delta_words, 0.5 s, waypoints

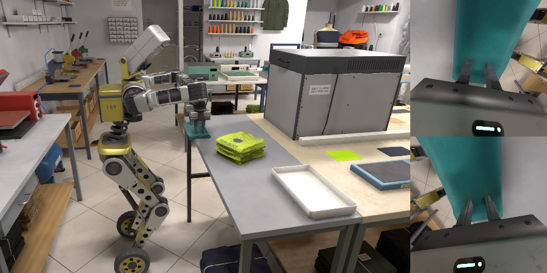R -21 573 1481, 0 100 0, 97 0 22, 29. L -53 572 1621, 0 100 0, -97 0 -22, 29. Base. Camera 1457, 1 38 93, 100 -2 0

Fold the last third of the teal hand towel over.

R left 2 up 21 near 3 tipaway 1 tipright 4 open 17 L up 20 near 1 tipaway 1 tipright 4 open 16 B500500500
